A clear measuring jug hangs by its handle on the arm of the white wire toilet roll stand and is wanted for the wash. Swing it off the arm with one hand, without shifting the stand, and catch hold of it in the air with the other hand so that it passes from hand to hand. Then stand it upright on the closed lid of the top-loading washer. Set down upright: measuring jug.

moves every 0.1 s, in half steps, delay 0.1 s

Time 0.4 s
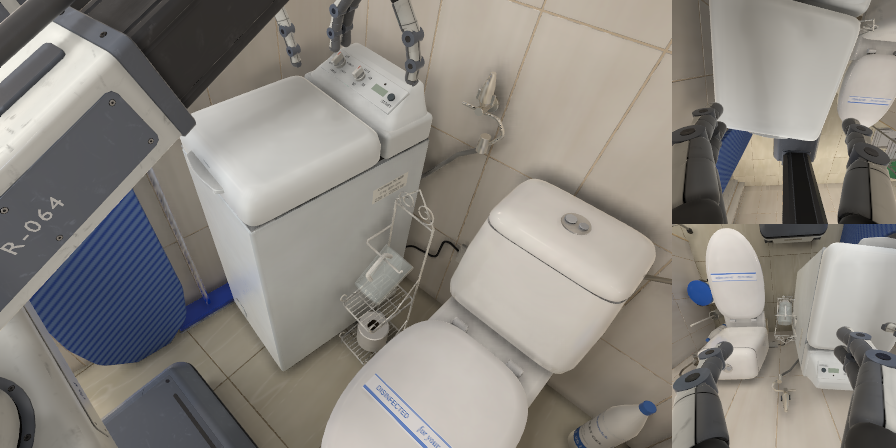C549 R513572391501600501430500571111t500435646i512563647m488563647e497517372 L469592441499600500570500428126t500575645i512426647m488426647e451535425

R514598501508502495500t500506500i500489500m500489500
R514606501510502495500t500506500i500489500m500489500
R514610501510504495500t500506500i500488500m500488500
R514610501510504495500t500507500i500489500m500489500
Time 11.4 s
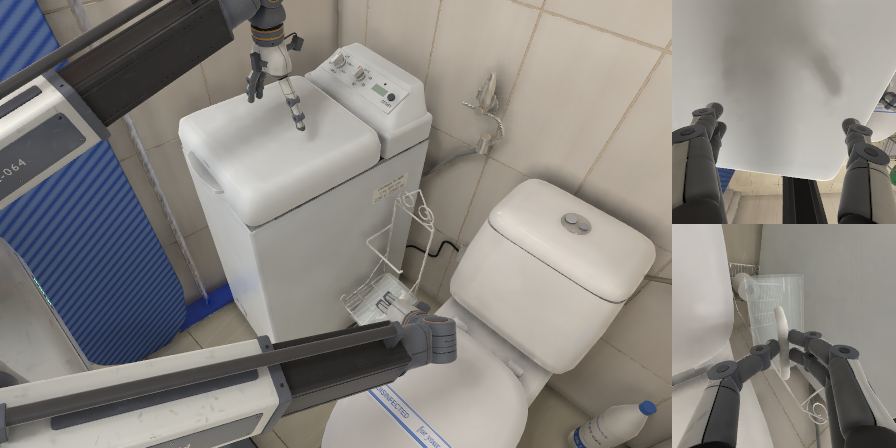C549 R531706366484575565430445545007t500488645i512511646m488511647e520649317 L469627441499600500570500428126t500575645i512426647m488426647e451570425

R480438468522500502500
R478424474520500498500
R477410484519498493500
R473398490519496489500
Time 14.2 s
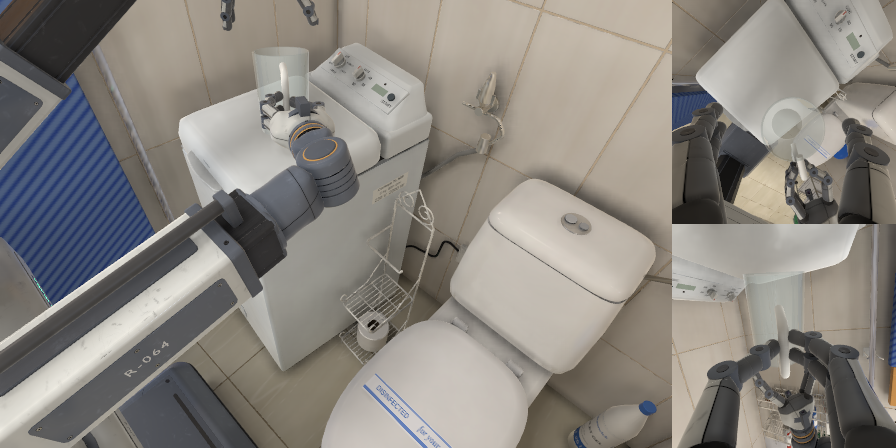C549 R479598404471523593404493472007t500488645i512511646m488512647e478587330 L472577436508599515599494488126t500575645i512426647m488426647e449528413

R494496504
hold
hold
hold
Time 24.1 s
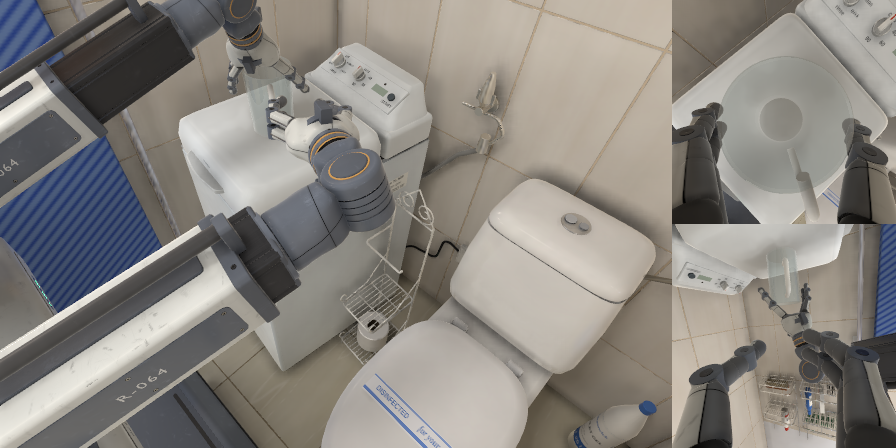C549 R487588385471524593404495471039t500471646i512528647m488527647e484579315 L466615445509589544599497486126t500576646i512426646m488426647e441567403

L498478500
L500470498
L500462498
L498454498
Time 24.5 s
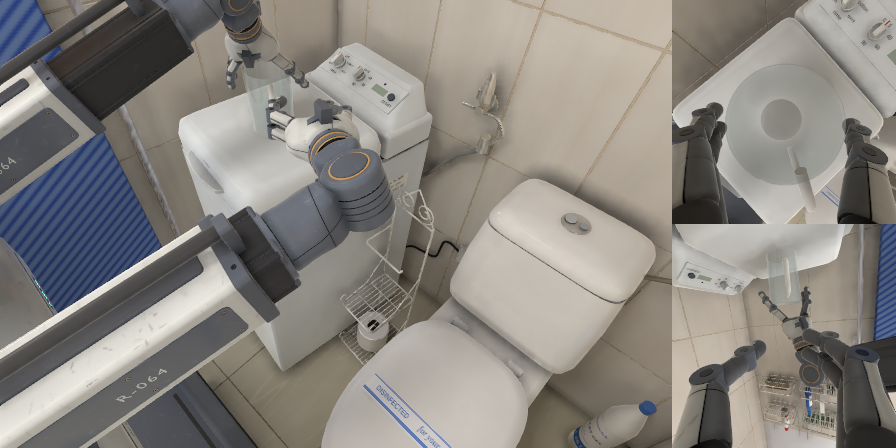C549 R487588385471524593404495471039t500471646i512528647m488527647e484579315 L466611445509589544599497486126t500576646i512426646m488426647e441564403

L496448498
L496444494
L497442488
L495446482
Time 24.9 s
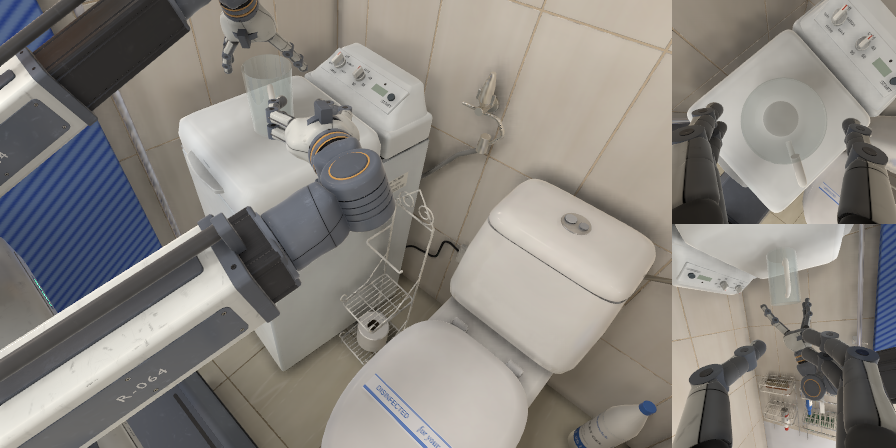C549 R487588385471524593404495471039t500471646i512528647m488527647e484579315 L465602444509589544599497486126t500576646i512426646m488426647e441555403

L496452480
L495460482
L497468486
L497474490
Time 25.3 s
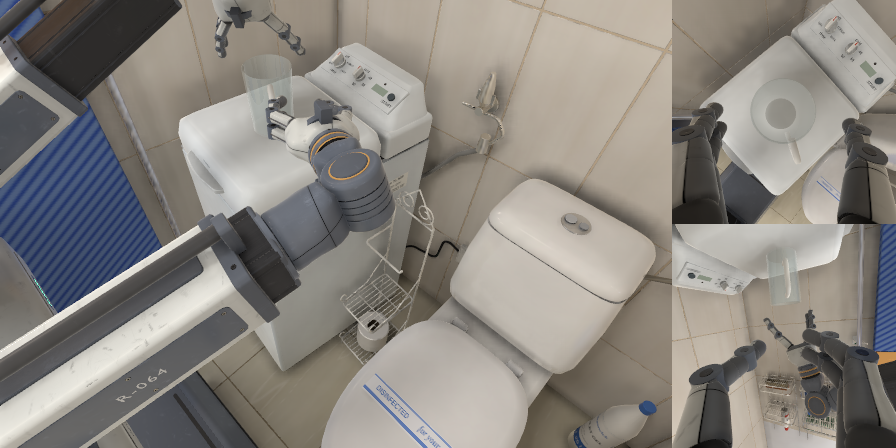C549 R487588385471524593404495471039t500471646i512528647m488527647e484579315 L465592441509589544599497486126t500576646i512426646m488426647e440548400

L497482492
hold
L498496498
hold
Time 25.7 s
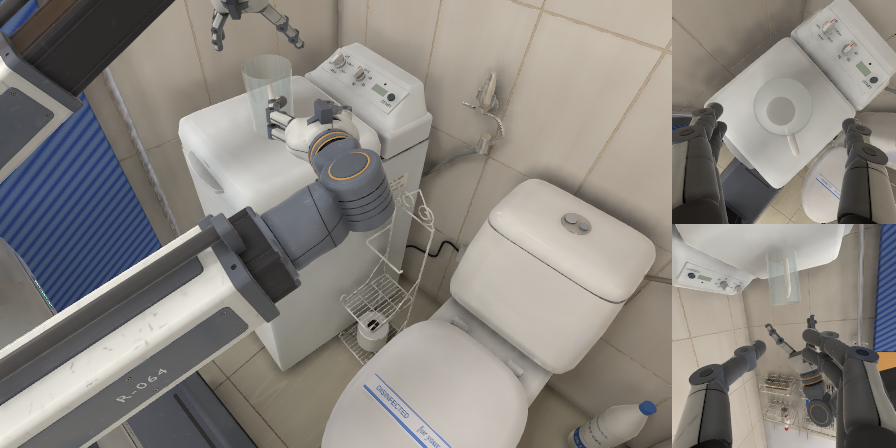C549 R487588385471524593404495471039t500471646i512528647m488527647e484579315 L464589439509589544599497486126t500576646i512426646m488426647e440545399

hold
hold
hold
hold
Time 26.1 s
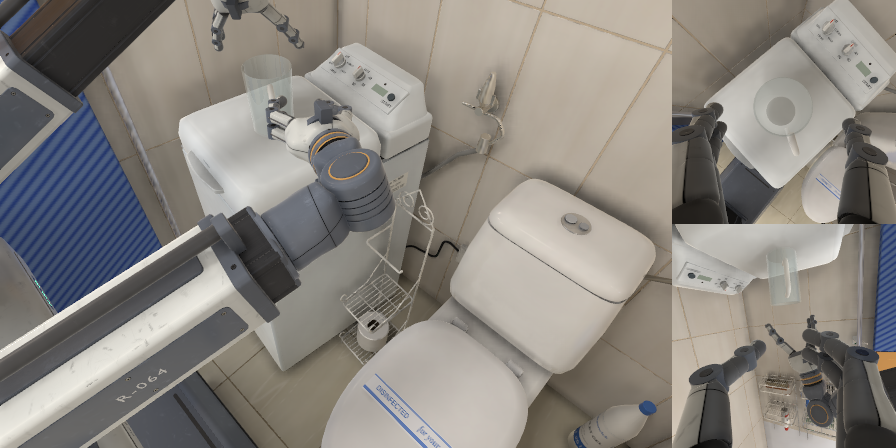C549 R487588385471524593404495471039t500471646i512528647m488527647e484579315 L464589439509589544599497486126t500576646i512426646m488426647e440545399

hold
hold
hold
hold
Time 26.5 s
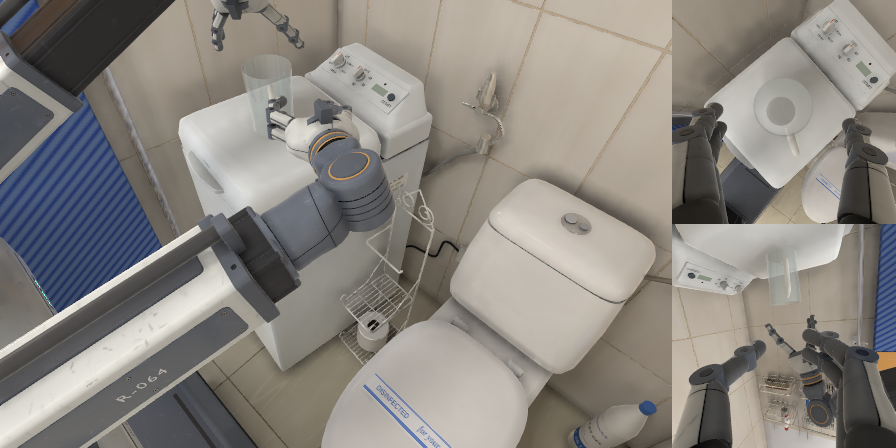C549 R487588385471524593404495471039t500471646i512528647m488527647e484579315 L464589439509589544599497486126t500576646i512426646m488426647e440545399

done
